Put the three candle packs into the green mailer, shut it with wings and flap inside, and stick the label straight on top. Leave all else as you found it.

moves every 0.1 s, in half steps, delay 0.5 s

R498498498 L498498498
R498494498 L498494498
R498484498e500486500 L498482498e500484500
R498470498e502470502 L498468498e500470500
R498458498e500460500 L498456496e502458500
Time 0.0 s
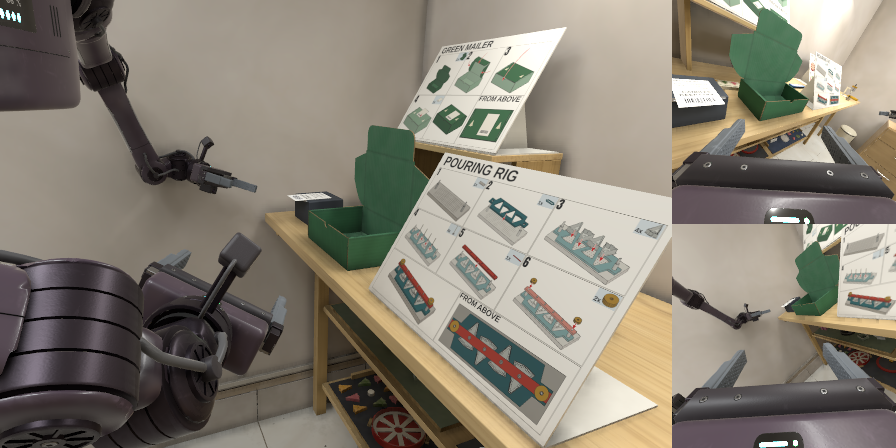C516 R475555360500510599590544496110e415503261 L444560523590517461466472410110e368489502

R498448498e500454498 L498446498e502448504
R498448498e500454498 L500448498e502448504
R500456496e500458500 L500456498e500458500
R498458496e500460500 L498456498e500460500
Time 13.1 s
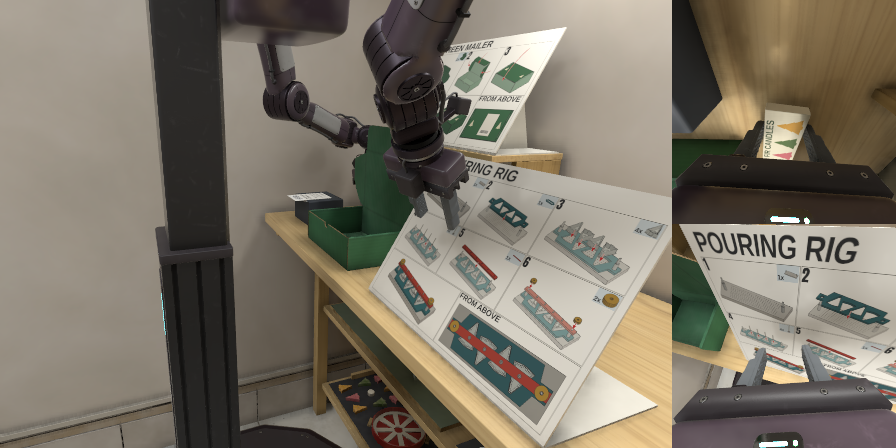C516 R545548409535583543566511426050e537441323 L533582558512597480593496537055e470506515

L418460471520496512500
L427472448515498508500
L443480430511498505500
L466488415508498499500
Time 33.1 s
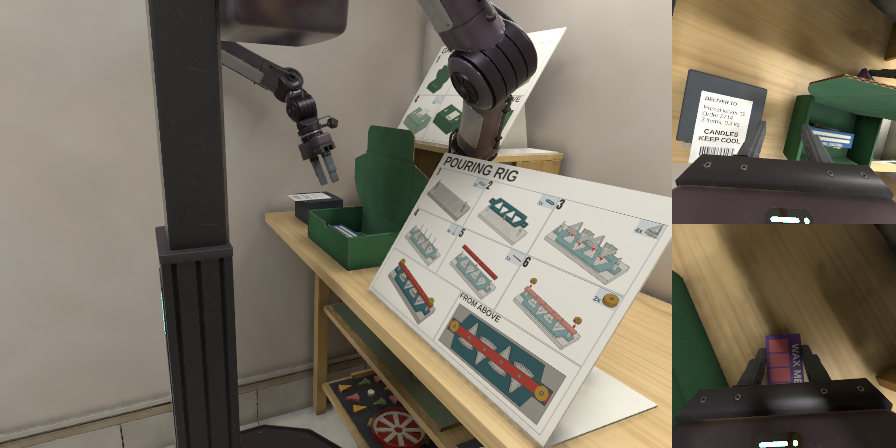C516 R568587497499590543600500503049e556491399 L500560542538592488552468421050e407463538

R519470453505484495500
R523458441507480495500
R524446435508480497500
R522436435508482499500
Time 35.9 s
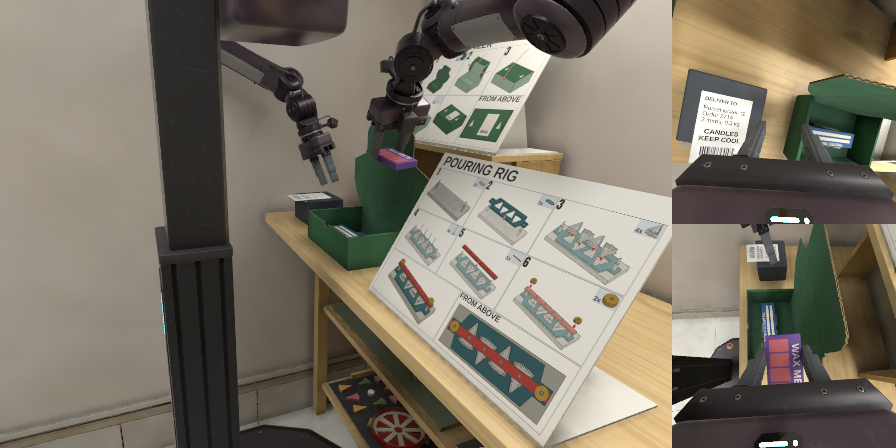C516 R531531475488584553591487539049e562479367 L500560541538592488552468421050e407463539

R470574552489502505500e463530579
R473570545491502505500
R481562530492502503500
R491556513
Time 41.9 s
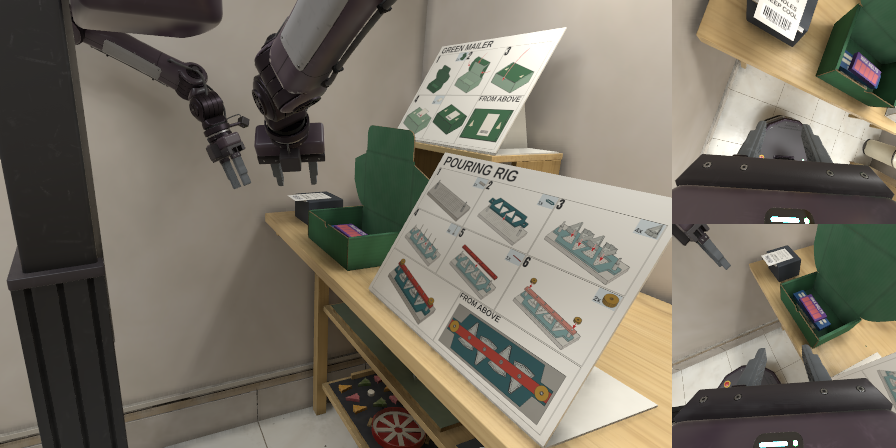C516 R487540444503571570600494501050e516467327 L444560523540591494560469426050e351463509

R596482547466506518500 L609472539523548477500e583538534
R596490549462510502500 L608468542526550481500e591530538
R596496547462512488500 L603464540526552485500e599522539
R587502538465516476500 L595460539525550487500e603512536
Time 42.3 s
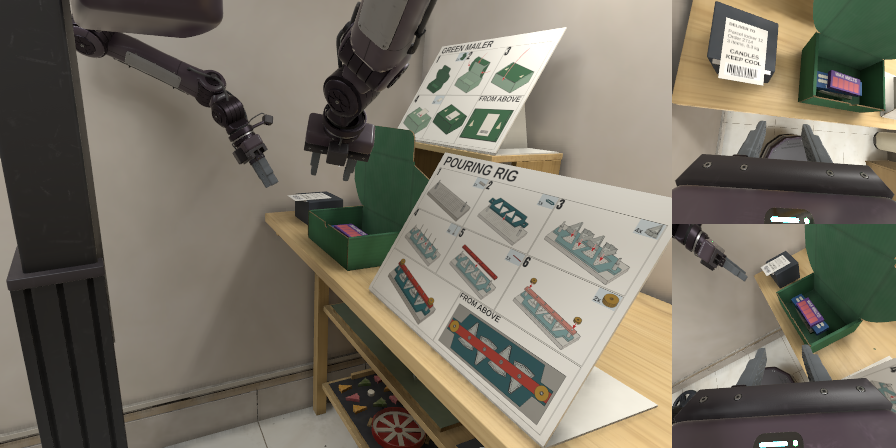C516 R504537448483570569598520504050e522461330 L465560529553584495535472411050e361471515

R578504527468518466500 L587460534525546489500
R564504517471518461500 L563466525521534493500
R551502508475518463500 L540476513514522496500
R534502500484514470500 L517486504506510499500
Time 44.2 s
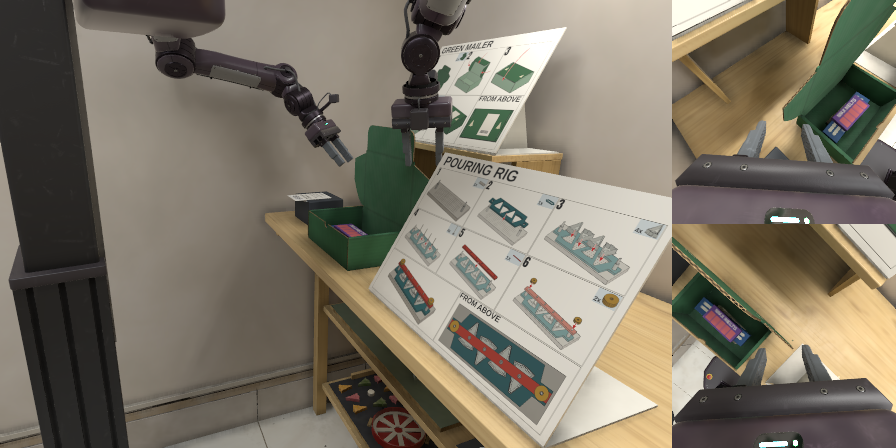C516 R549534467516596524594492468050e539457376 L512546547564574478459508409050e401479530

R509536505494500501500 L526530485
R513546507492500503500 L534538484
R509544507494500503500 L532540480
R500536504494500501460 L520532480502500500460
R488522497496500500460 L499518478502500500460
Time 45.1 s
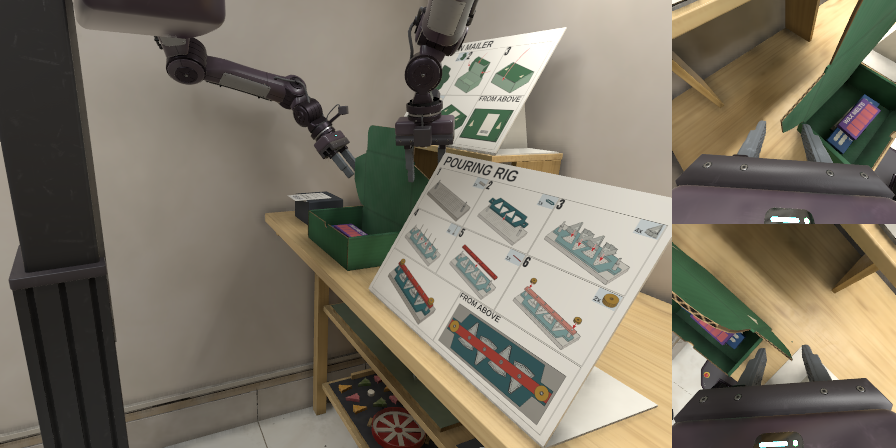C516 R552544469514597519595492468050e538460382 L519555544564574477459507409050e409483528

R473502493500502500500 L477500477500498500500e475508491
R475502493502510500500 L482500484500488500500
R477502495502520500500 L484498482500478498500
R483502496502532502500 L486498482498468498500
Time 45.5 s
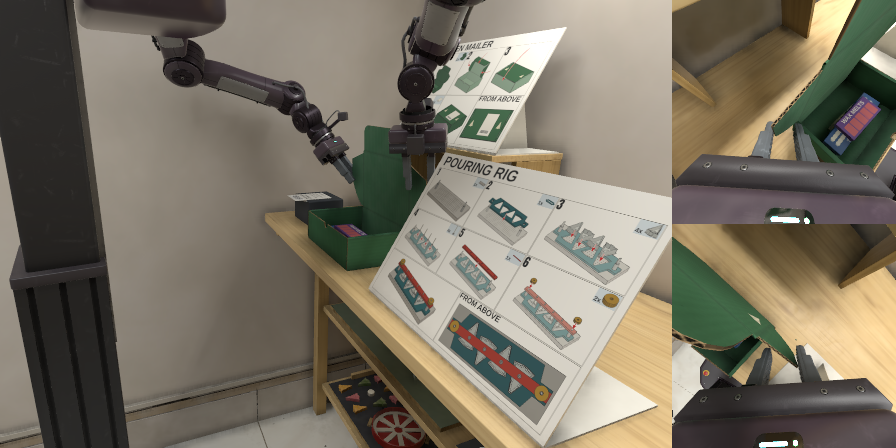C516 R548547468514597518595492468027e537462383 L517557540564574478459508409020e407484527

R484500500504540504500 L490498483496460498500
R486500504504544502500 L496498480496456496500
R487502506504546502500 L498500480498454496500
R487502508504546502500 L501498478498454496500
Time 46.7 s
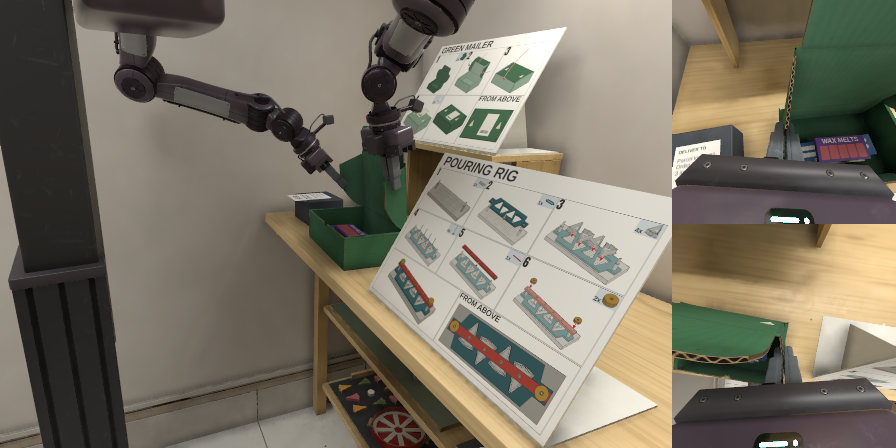C516 R536548471523597512556497417002e532470390 L511559526568571517523502403003e386494509

R472530485512496468500e503498494 L487522493516504468500
R476530485511494473500 L489520493515504472500
R480526488509496477500 L491518495513502476500
R487520489506498485500 L495512495509502487500
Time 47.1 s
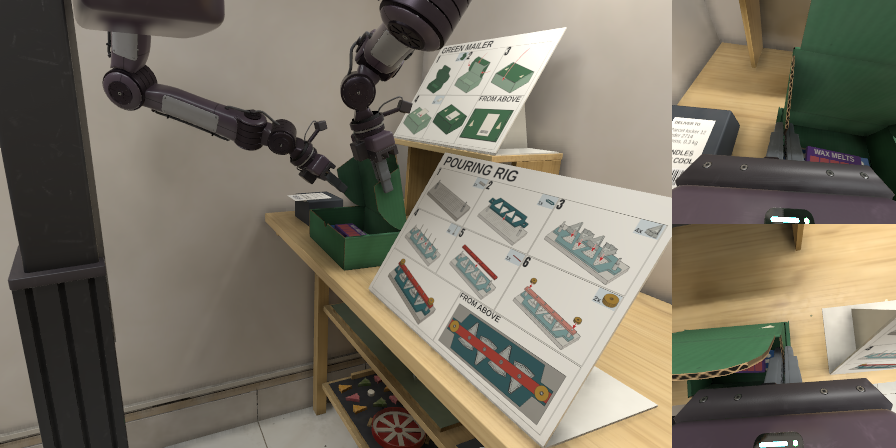C516 R532550472537592515535501406002e529474391 L510561523572560535545498411002e385499500

R493510493502498496524 L498506496504502496500
hold
R498504496500500502500
hold
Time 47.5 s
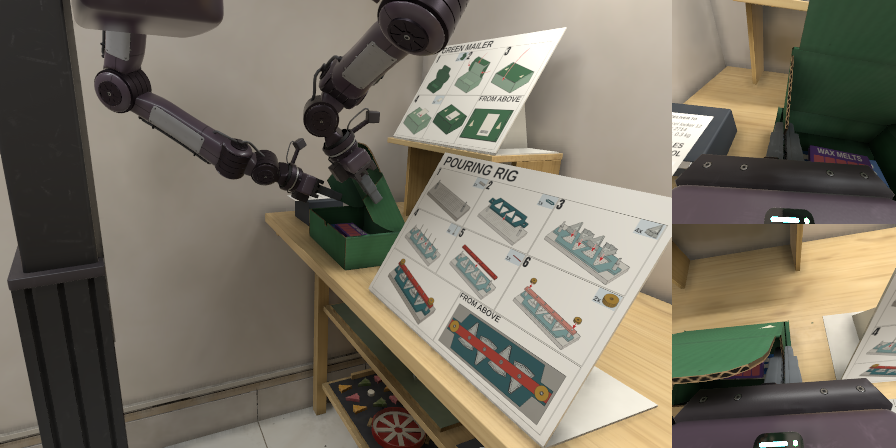C516 R526556470558578524536502407002e529474390 L507566522584537540543497410002e384501495

hold
hold
R496498496
R489488493
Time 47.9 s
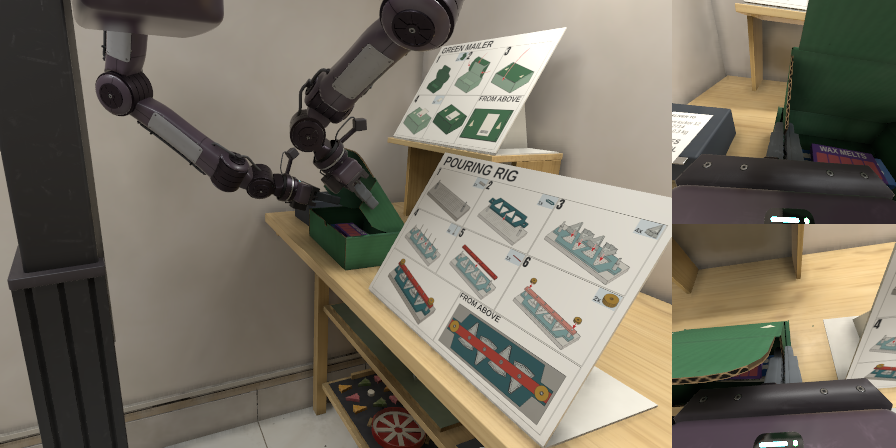C516 R525558470564572527538502407004e529473393 L506568522587529540542498409002e386502493

R480476488
R469464479502502504500
R464454472505506509530
R478456466513512521500
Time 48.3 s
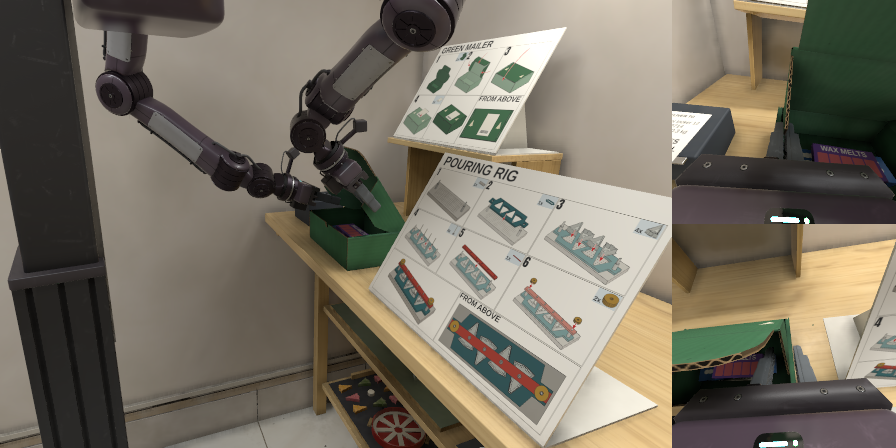C516 R525558469563573527537502407026e529473393 L506568521587530540542498409002e385502493

R494466463520516530500
R506472463522520536500
R512476466525522537500
R519474474527522537500
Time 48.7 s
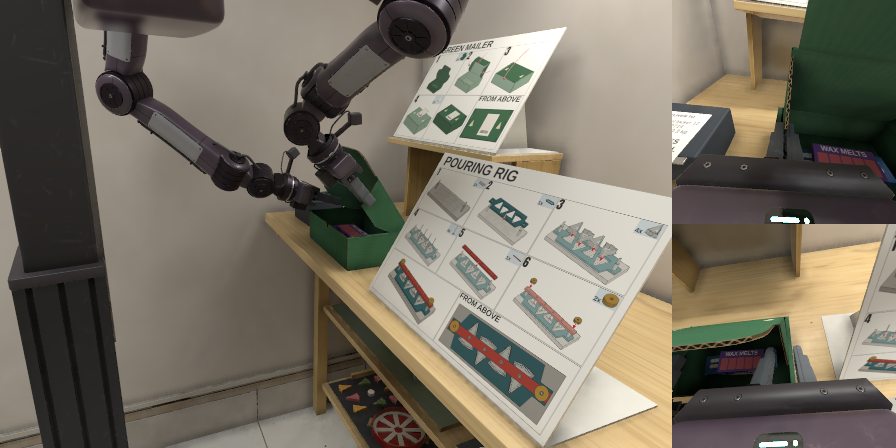C516 R522555468563573527537503407026e528477388 L506568521587530540542498409002e385502493

R522470483526522535500
R526466495526522535500
R527464505524524535500
R530460519522528534500
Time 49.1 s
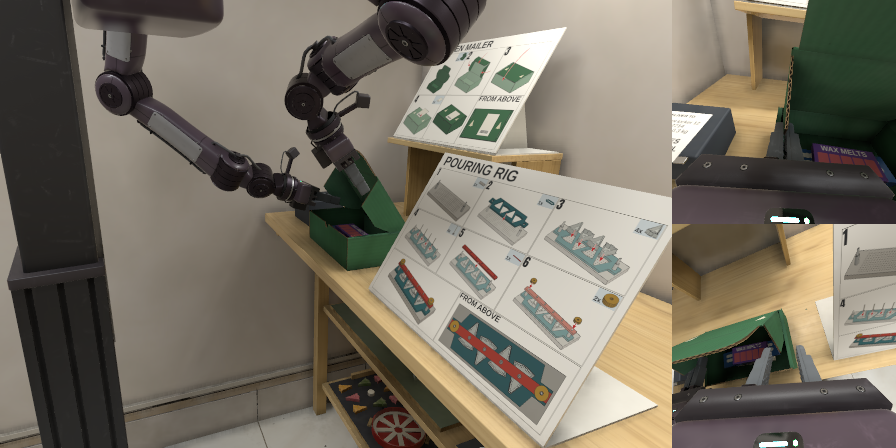C516 R518546460549581531523522405041e528479371 L506568521587530540542498409002e385502493

R528456531518532536500
R521456542514536537500
R514458547512540535500e514502547
R506462552510540533500
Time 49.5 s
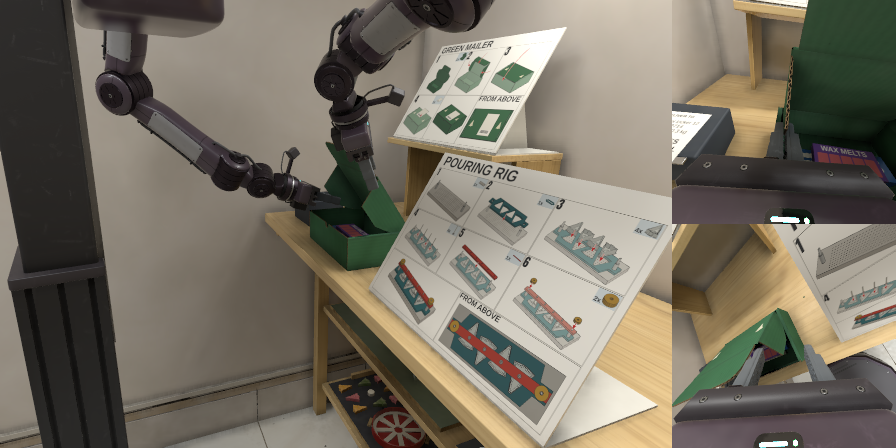C516 R523540456532585541498543410056e530472355 L506568521587530540542498409002e385502493

R498470555510540531500
R488482556509540529500
R482492554509538527500
R478498551511534525500
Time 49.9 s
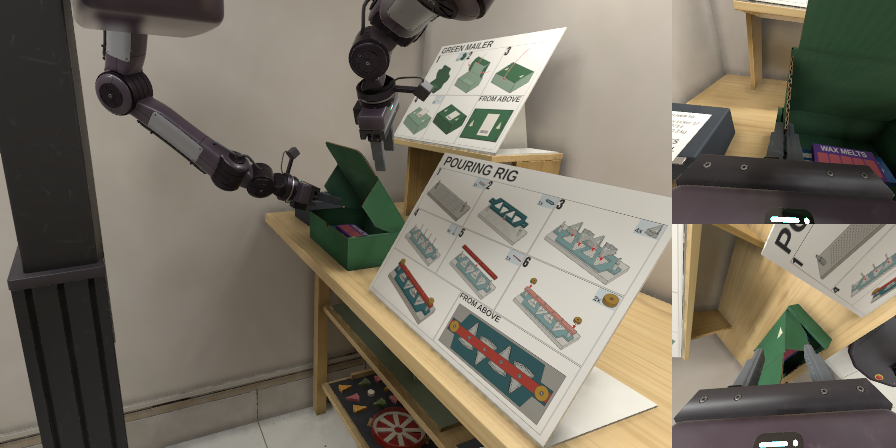C516 R529532461521586547469551420056e530471355 L506568521587530540542498409002e385502493

R479504543511530521500
R485504526507520511500
R491502513505510505500
hold
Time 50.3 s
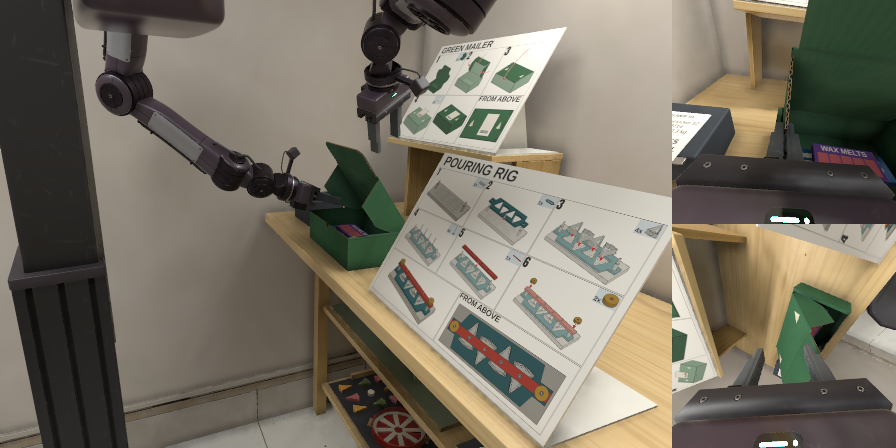C516 R530524475513586549431543442056e532473367 L507568521587530540542498409002e385502493

hold
hold
R493502495
R487510491500502500500
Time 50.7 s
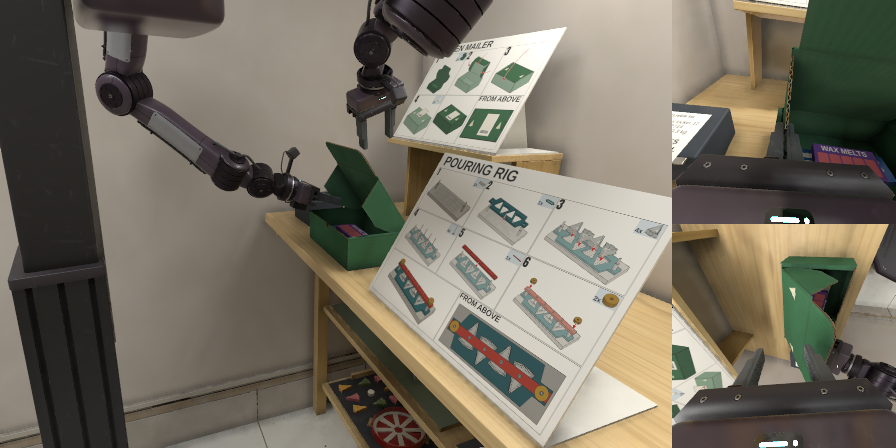C516 R526525484511585551415535460056e529477375 L506568521587530540542498409002e385502493

R480520486498504502500
R476528485499502506500
R474536487497500508500
R476544487495500511500
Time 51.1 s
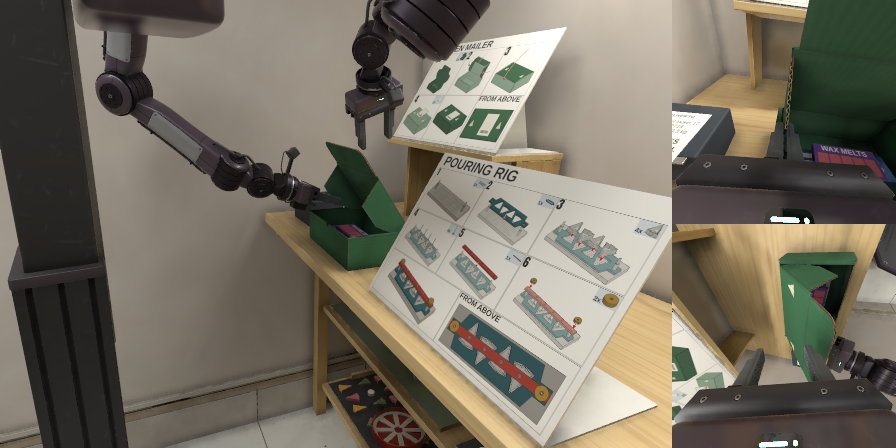C516 R525525485511584552414534463056e529478375 L506568521587530540542498409002e385502493

R483552490493500513500
R489554495493500513500
R496552498493500511500
R500548498495500511500
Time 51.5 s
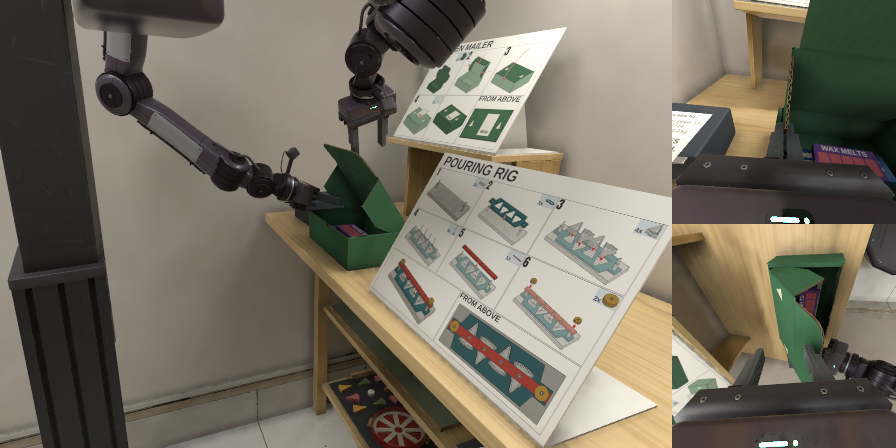C516 R521530483509585551412531464056e528480373 L506568521587529540542498409002e385502493

R506542499495500511500
R510538503495500511500
R515532504495500511500
R517528504495500511500
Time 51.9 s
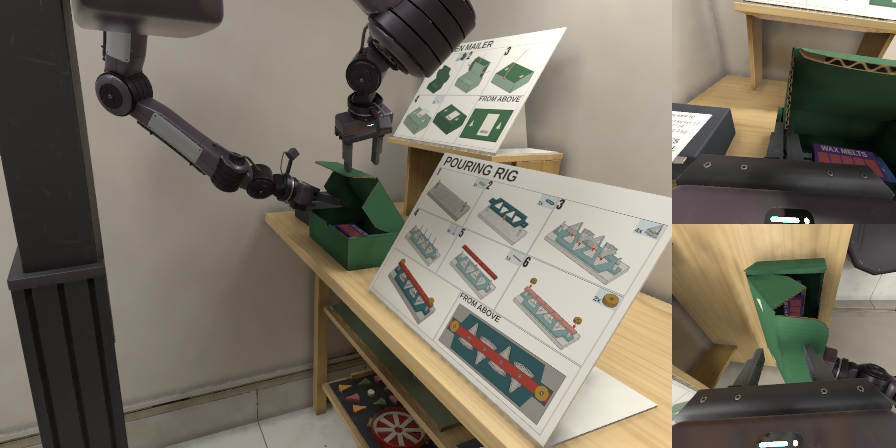C516 R518538481502588548410522463056e525483373 L506568521587529540542498409002e386502493

R515520504497500506500
R510512503498502504500
R504506500
hold
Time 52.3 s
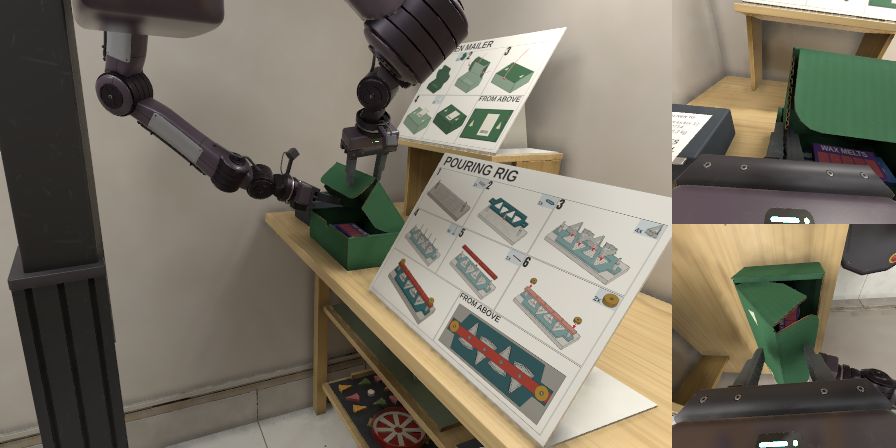C516 R520548482493589544408511462057e524484376 L507568521587529540542498409002e386502493

R500502498500500498500
hold
L498496496500500498524
hold
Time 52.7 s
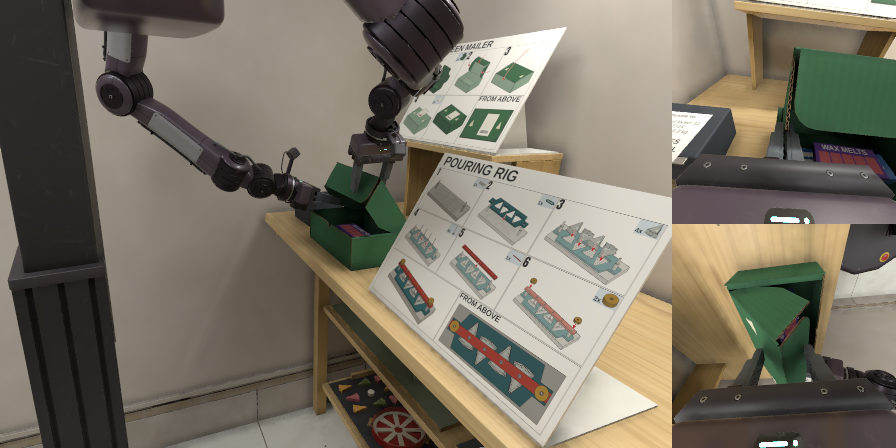C516 R522551483487590542408505462057e524484379 L506568522587530540543499410002e385502493

R502500498
R502500498500500498497
R502500498500500498496
R500500498502500500509 L498500498
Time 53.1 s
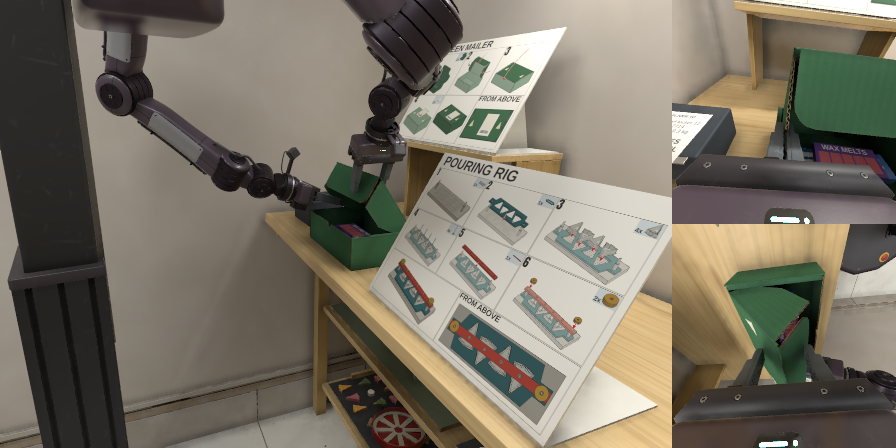C516 R522551483488590542408505462057e524484380 L506568521586530540543499410002e385502493

hold
hold
L498498498
L487494491
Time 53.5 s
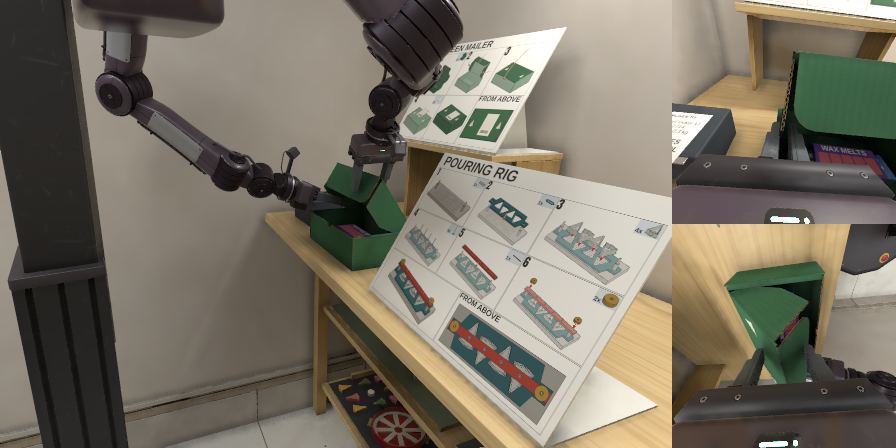C516 R522551483488590542408505462057e524484380 L506567521587529541543498410019e385502493

L472490485
L451482476
L436476471498500498500
L433478476491498495500e445472492
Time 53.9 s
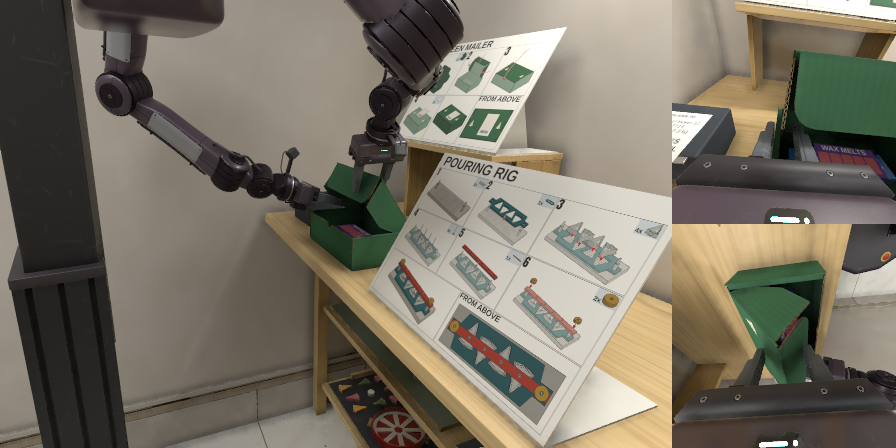C516 R523551483488590543408506462055e524484379 L506568521587529540543498410026e385502493

R498502498500500498500 L436484489483494492510
R496508496503500492500 L447494512468488486500
R491516495506500483500 L460500535455482479500
R485526492511500473500 L465504546449480476500
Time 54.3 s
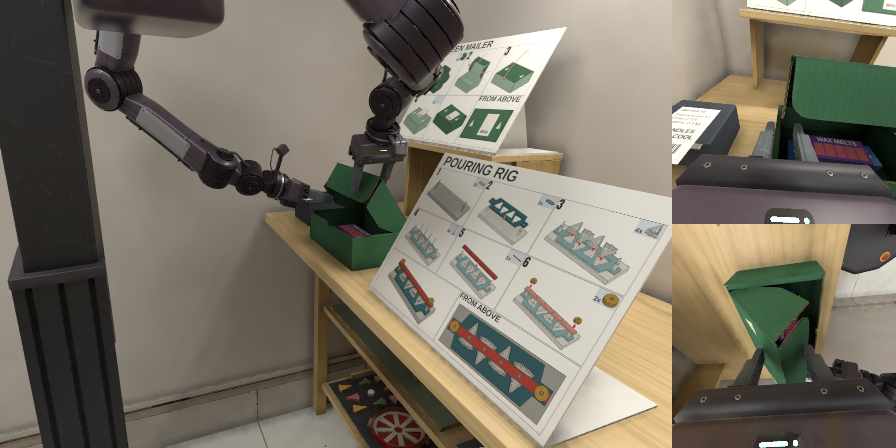C516 R523551483488590543408505462057e524484379 L498565517587529540543498410026e380500493

R479534490516500466500 L464506551445478474500
R477540489518500462500 L464508551443478475500
R478542488517500460500e490508465 L464508551441478475500
R480542488516500462500e496504480 L462508553441478475500
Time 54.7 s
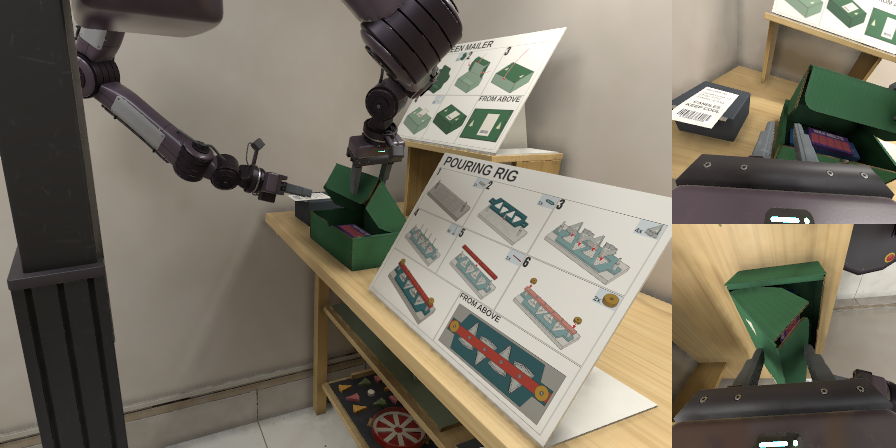C516 R522552483491589544408510462057e524484378 L486562518587530540547478415027e368493492

R485538490514500468500 L462508553440478473500
R487528489508500481500 L464508553440476473500
R487518491502498496500 L466508550443478475500
R485508492494498515500 L469506542449482478500
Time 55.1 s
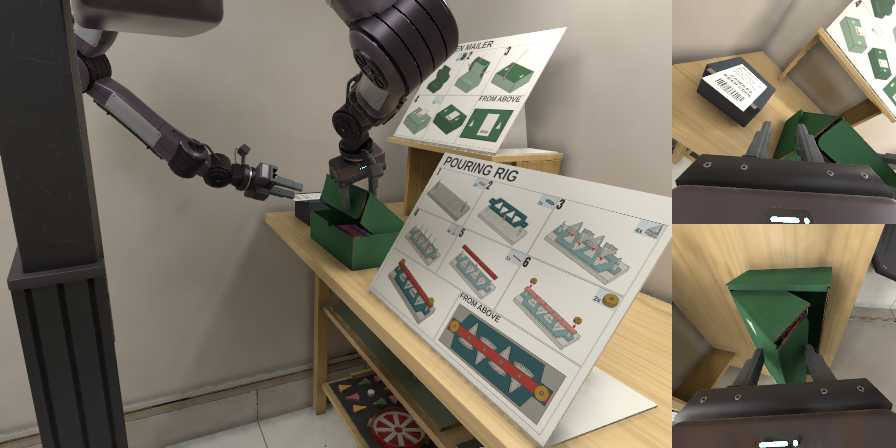C516 R518560481514583554414537465058e520487369 L478564529586531541551437442036e364491491

R483500492485498530500 L474504533458484483500
R487496493482498538500 L484502520475490489500
R489498493483498540500 L491502509489496495500
R491502493482498538500
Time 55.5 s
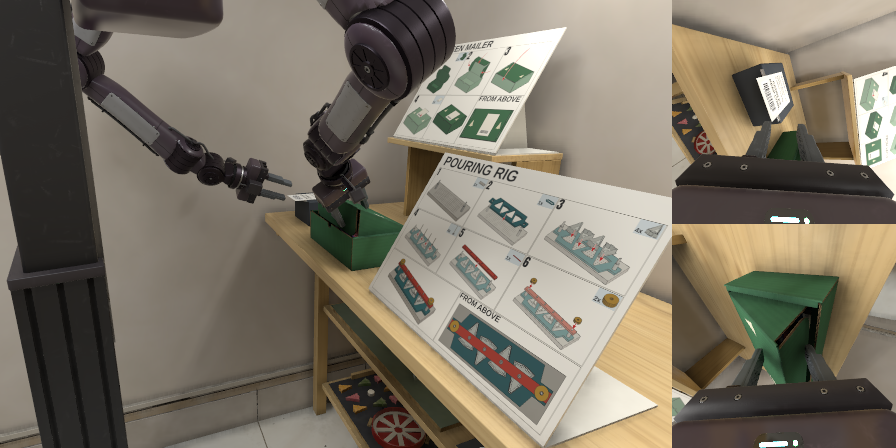C516 R515567480529575560423555468058e519489367 L470566541585533542542410486036e362489490

R489506493482500536500
R489510493486500532500
R489514493489500525500
R493520493492500515500
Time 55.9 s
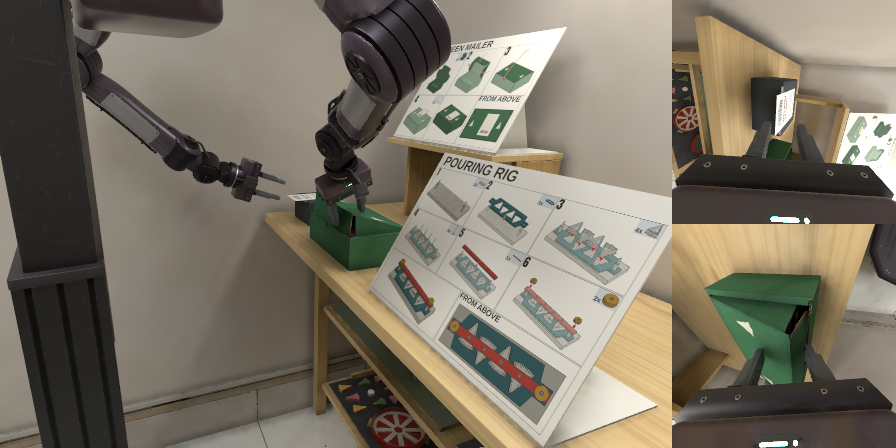C516 R512567479511584553414534463057e518490367 L465567548585534541531406514036e361489490

R495522495495498509500
R495522495
R498516496
R498510496
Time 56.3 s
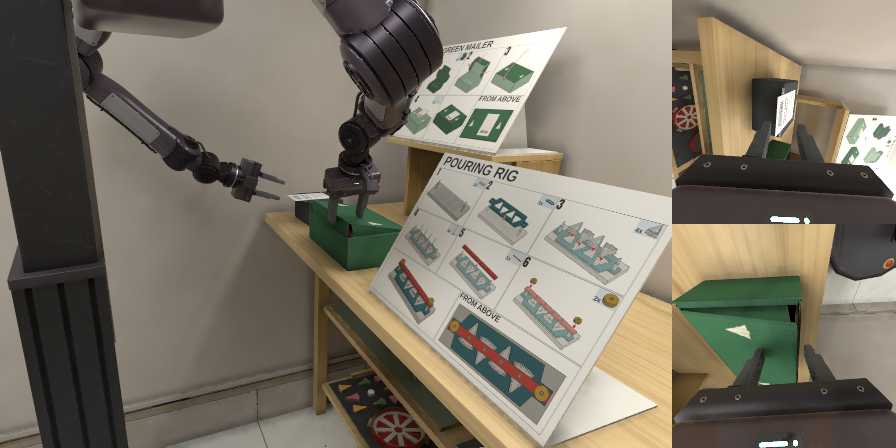C516 R510568478489590543409507460057e518490373 L465568548585534541531406514036e361489490

R500504498
R500502498
hold
hold
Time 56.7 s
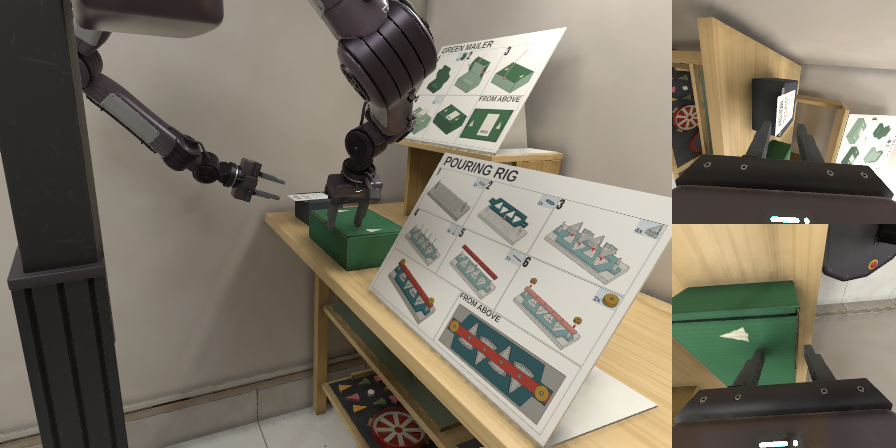C516 R509573478483590540409501459056e517491377 L465567548585534541531406514036e361489490

hold
R500494498 L513502505
R500486498 L527508511
R502480500 L540514517
R502480498e510490499 L547516521
L540512517500498500500
L525508509
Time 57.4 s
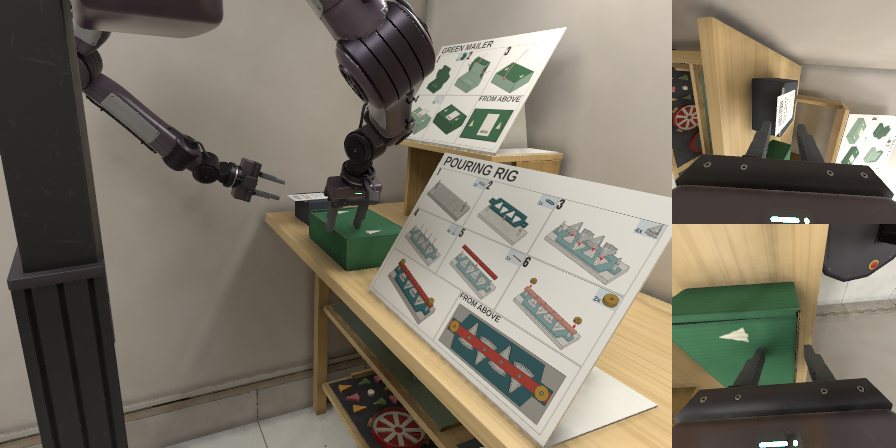C516 R509573478483590540409501460056e517491377 L465567548585534541531406514036e361489490

L510502503
hold
hold
R498498498500500500472 L498498498500500500464
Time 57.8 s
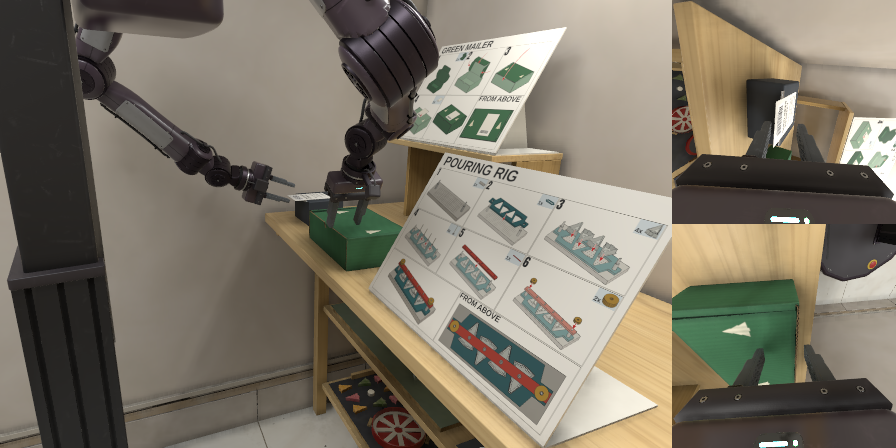C516 R509571478483590540409501460056e518490376 L472570551585534541531406514036e368494492

R500498498
L500498498
hold
hold
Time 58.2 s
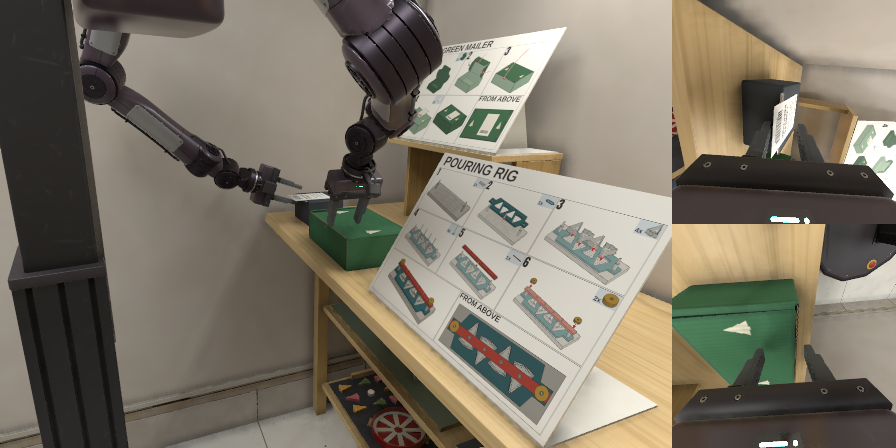C516 R509570478483590540409501460056e518490376 L477572554585534541531406515036e372495493

hold
hold
hold
R502498498 L500496498
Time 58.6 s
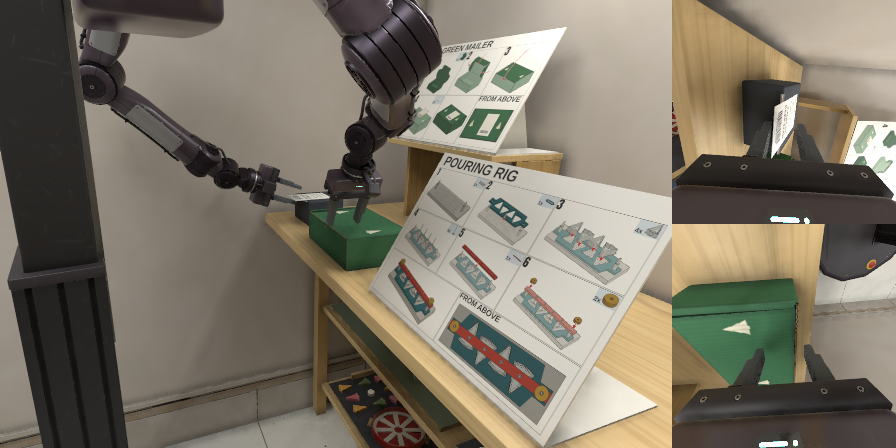C516 R509570478483590540409500459050e518490377 L477572554584534541531406515029e372495493

R516496496498502498500 L500486498
R534492494493502495500 L500472498
R558488493489502491500 L498452496
R575486491485500490500 L498436496
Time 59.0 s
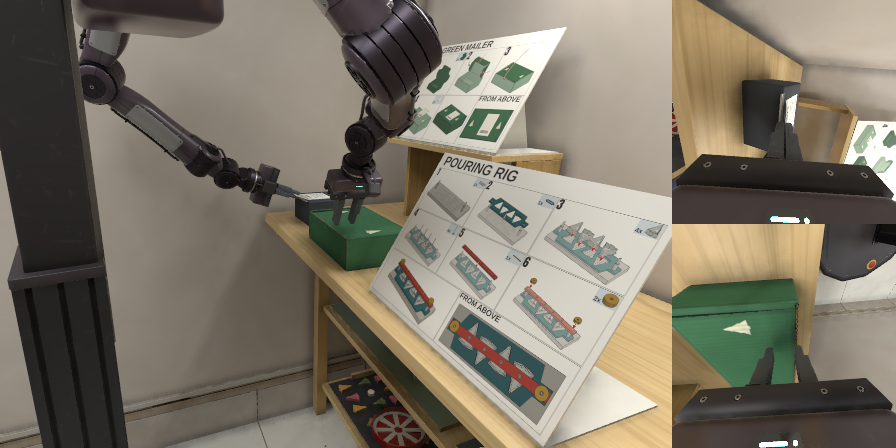C516 R509570478483590540409500460028e518490376 L477572554585534541531406515000e372495493

R579484491483502490500 L500432498
R568486492485502492500 L500438498e474478503
R541490493491500495500 L500456498e484486500
R518494496496500496500 L500476496e494494501
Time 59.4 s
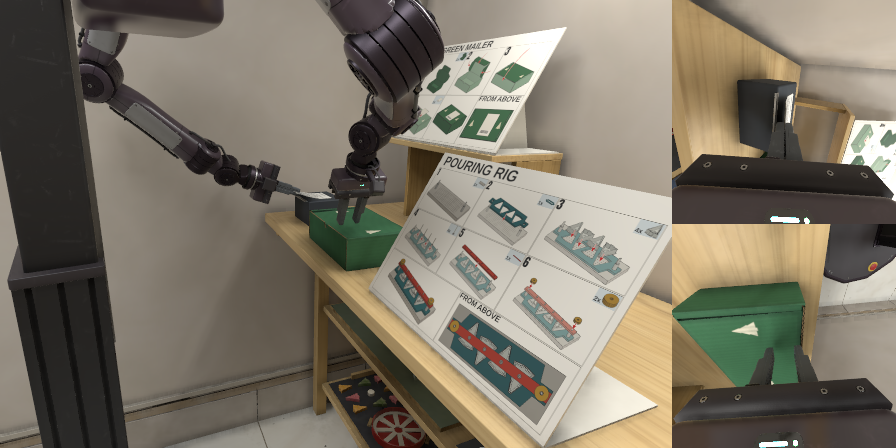C516 R513569477485591538408501460028e519489378 L477569554585534541531406515000e370494493

L500488496
hold
hold
hold
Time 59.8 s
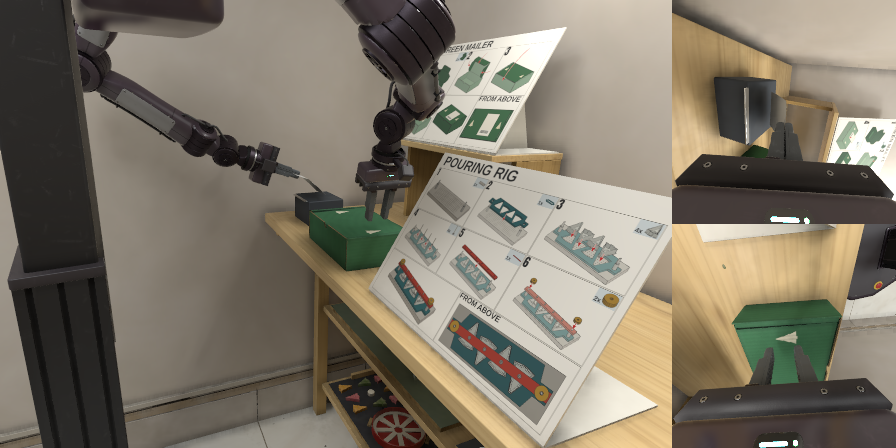C516 R529566476492596527408503461028e524484385 L477555554584534541531406515000e363488494

hold
L508498481
L520498461500502500500
R500498496 L535500435
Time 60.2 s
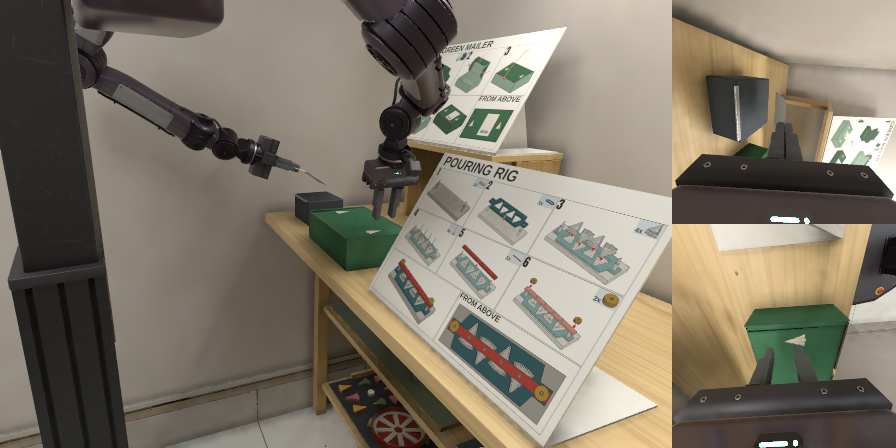C516 R531566476493597525408504461028e524482386 L477552554584534541531406515000e361487494

L548498416
L555498405500502500500
L557498401
L557500401500502500500
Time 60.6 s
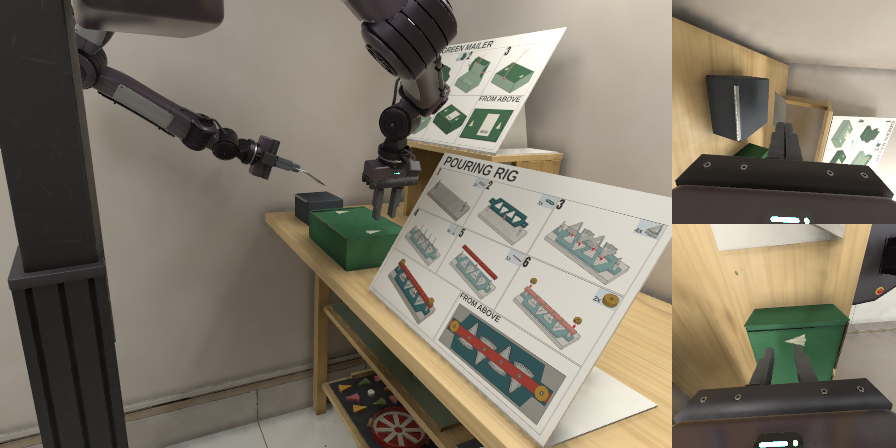C516 R531566476493597525408504461028e524483386 L478552553585534541531406515000e362488494

L557500401
L557498401502502500500
L555498401502504500500
L555500403
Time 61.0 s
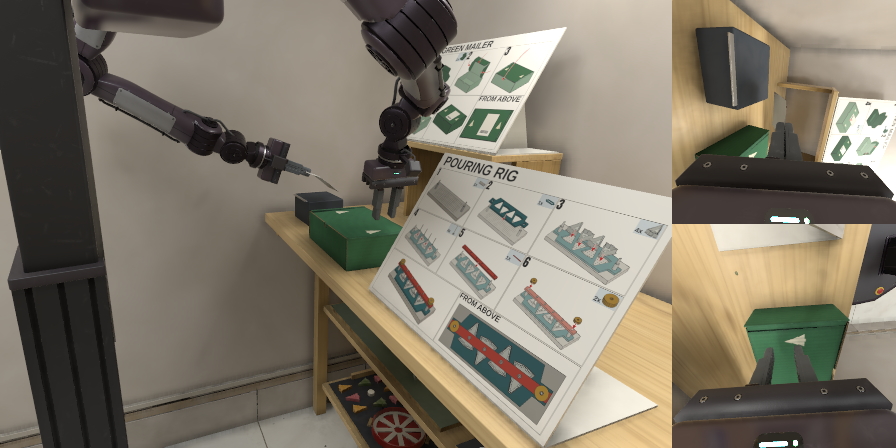C516 R531566476493597525408504461028e524483386 L487552536585534540531406515000e364492488

L550504410
L538514431500502500500
L525524455
L510534479
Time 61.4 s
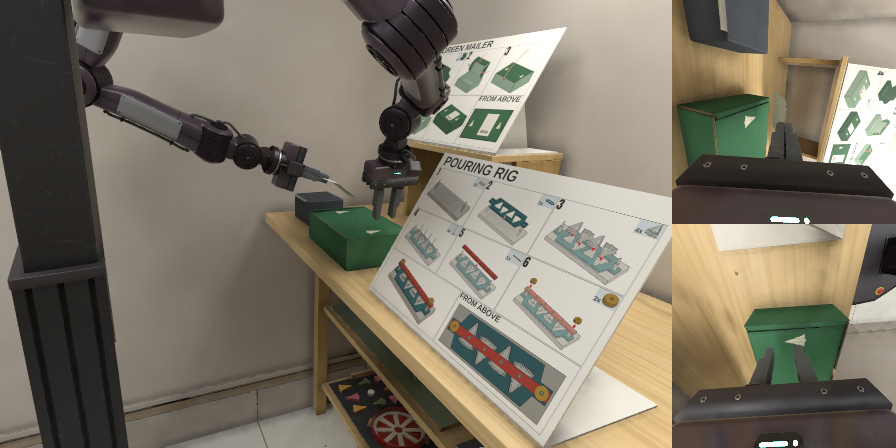C516 R531566476493597525408504461028e524483386 L500553515585534539531406514000e371499478

L499540490
L494542497e515506492
L490540497e513504492
L487536495e510502497
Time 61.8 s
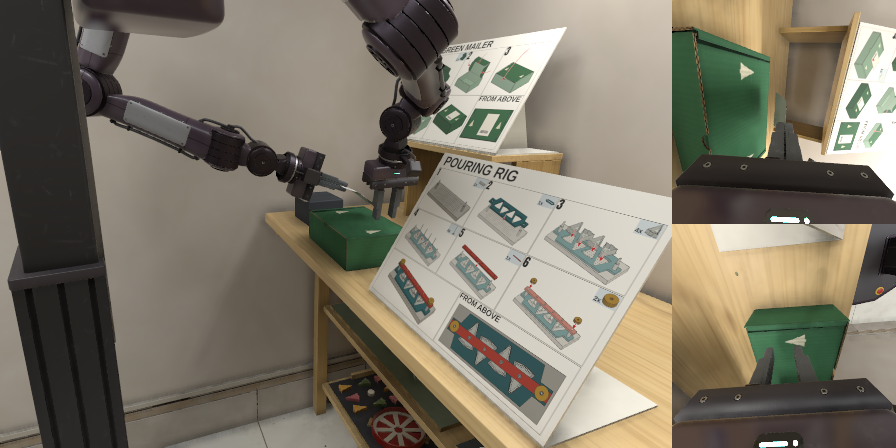C516 R532566476493597525408504461028e524482386 L511554496586534538532406513000e380503470

L487532493e508502497
L489524495
L494514497
L496506498
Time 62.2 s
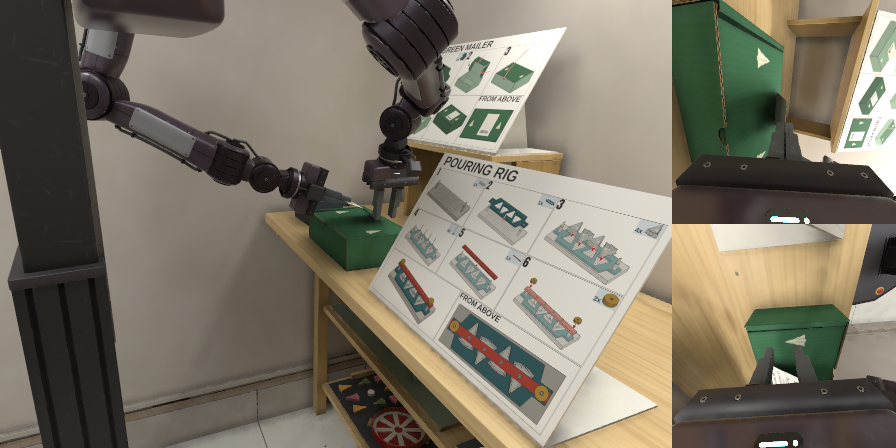C516 R531566476493597525408504461028e524483386 L512563493586534537531406513000e384505467

hold
hold
hold
hold
